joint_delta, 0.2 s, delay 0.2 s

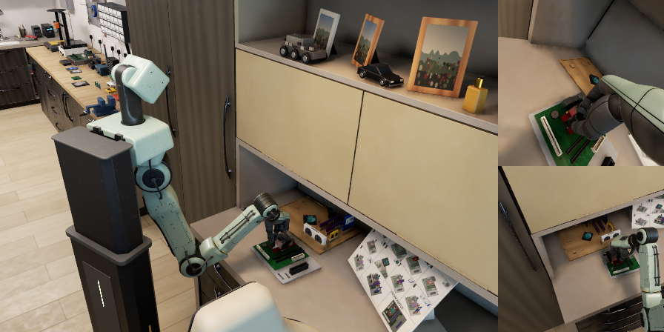R joints 41 9 123 26 -103 -33, 489 -222 90, 0 0 -100, 100 7 0, 8, tips 19 36 149, 21 73 150, 8 54 84, -13 51 75. Torso joints 552. Base. Camera -702 -895 1148, 73 49 -47, 56 -83 1

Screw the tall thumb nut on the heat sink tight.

R499499501499499501503t488499499i512501499m500500499r500500500 B500500500
